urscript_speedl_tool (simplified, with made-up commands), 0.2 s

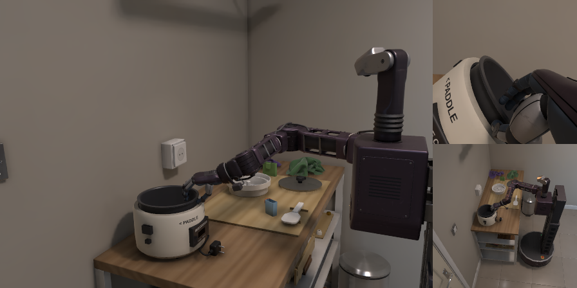R -81 422 1079, -41 89 17, -91 -42 -1, 24, tips 12 26 102, 18 63 105, 5 62 105, -10 63 102, -23 64 92. Base. Camera 588, -1 22 97, 100 3 0

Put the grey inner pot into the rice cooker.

speedl(in_tool([0.000, -0.001, -0.002, 0.00, 0.00, 0.00]), a=5)
rq_move(90)
set_thumb([0.003, -0.027, -0.003])
set_index([0.000, 0.000, 0.000])
set_middle([0.000, 0.000, 0.000])
set_ring([0.000, 0.000, 0.000])
set_little([0.000, 0.000, 0.000])
set_base([0.000, 0.000, 0.00])
